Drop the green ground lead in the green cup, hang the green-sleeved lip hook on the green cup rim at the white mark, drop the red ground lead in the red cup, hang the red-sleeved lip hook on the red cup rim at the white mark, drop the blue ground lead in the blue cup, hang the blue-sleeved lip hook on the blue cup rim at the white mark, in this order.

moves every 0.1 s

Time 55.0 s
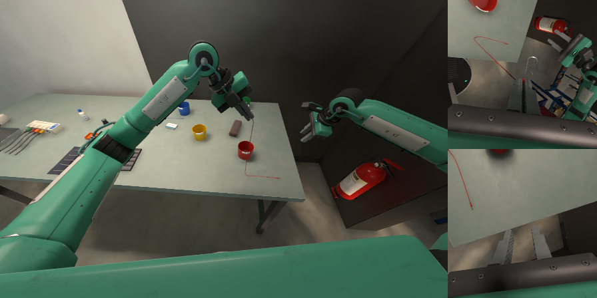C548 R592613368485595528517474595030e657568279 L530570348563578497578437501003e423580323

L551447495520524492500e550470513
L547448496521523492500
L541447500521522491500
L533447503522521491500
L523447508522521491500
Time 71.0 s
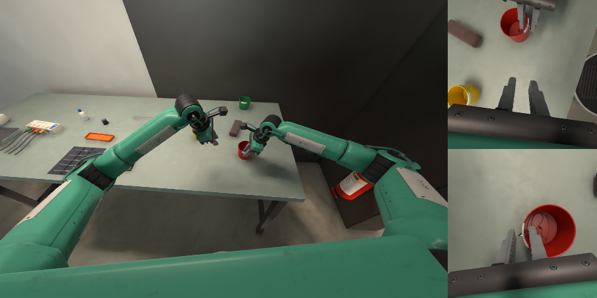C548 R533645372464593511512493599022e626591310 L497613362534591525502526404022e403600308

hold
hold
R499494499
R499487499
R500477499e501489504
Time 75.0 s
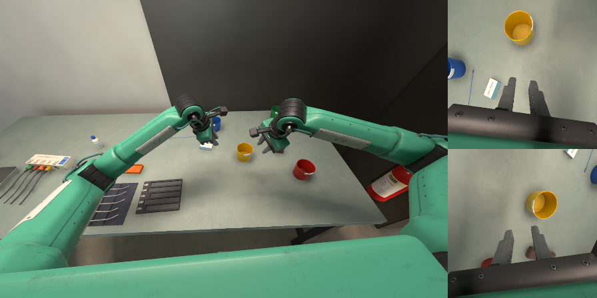C548 R545613351486595529458468585030e639572305 L497614362534591525502526403022e403601308

B529552489
B527547490
B524542491
B520536493
B516530494
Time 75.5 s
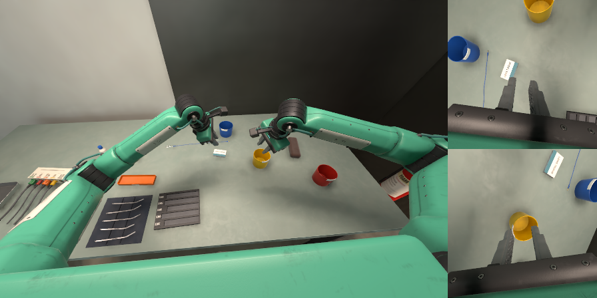C548 R545613351486595529458468585030e639572305 L498614362534591525502526403022e403601308

B513523495
B509516496
B505509498
hold
hold
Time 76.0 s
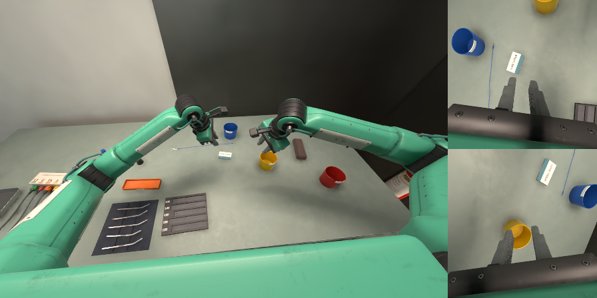C548 R545613351486595529458468585030e639572305 L497614362534591525502526403022e403601308

hold
hold
hold
hold
hold
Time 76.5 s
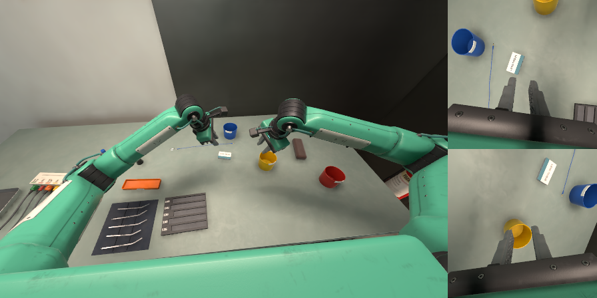C548 R545613351486595529458468585030e639572305 L497614362534591525502526403022e403601308

hold
R500499504 L498500499499498499500
R500499510500501501500 L495502500498495498500
R499499520499501501500 L492504502496490497500
R499499531499501502500 L489506503494485496500
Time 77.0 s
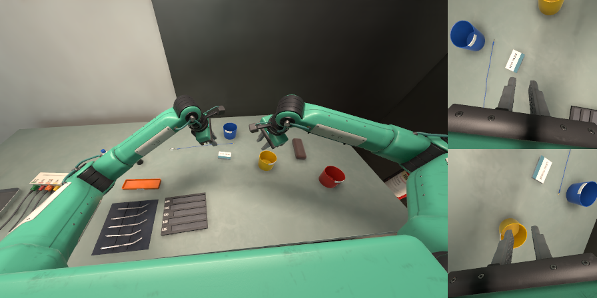C548 R545613358485595528460468586030e637573307 L495615363534591525513522403022e402602307

R500499543498502502500 L485508505491480495500
R501500551498503503500 L482511506489476494500
R500500557498503503500 L480512506488473493500
R500500559498503503500e477499520 L480512506488472493500
R500499557499503503500 L481511507488473493500
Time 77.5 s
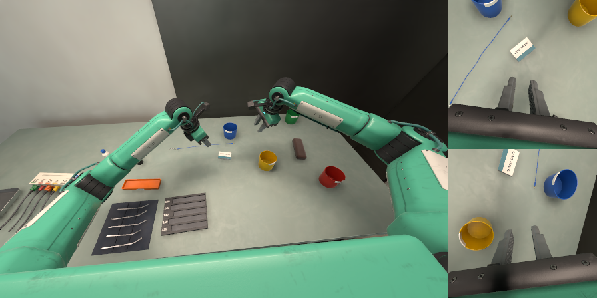C548 R545613387481595524466470589030e628573315 L486621367534591522557498418022e399607302

R501498555499503503500 L482512507488473493500
R501499546499503503500 L482511506488472494500
R501499536499503502500 L482511507488472494500e503512492
R501499525500502501500 L482511507488472494500
R500498515500501501500 L482511507488473495500
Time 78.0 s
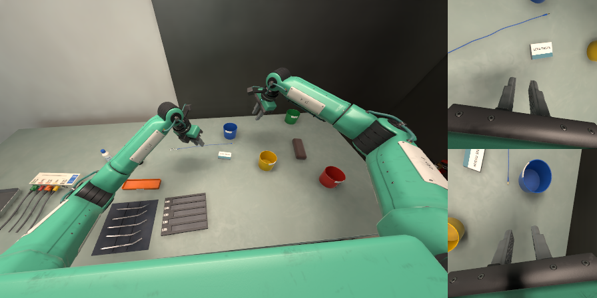C548 R546614407478595522471471591030e616573323 L477628371535592518588475460022e399613297

L482510508488472495500
L483511508488472495500
R500499499 L483511508487472495500
L482510509488472495500
L482511509488472496500
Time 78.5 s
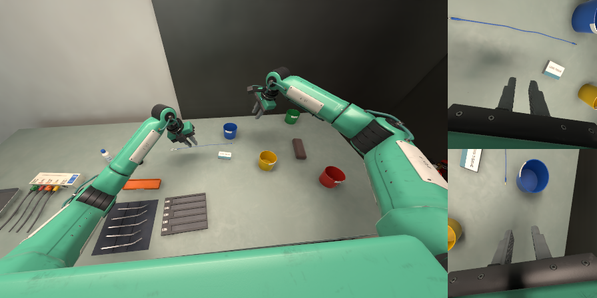C548 R546613409477595523471471591030e615573324 L467634376535592515591463515022e400617295

L482511509488472496500e508506499
L482510510488472496500e509506500
L482511510488472496500
L482511510487472496500
L482510510487472496500
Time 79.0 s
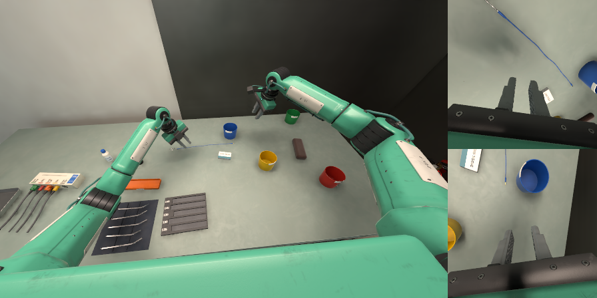C548 R546613408477595523471471591030e615573324 L458640382536593511566467567022e403619294

L482510511488472497500
L482511511488473498500
L481511512488472498500
L481511511488472497500
L481511511488472497500e510498507
